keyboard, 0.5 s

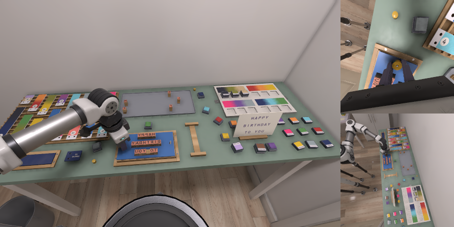R -186 533 322, 0 100 0, -64 0 77, 25. Base. Head -13 48. Camera 571, 0 74 67, 100 0 0

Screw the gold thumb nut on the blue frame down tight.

> e29 x12
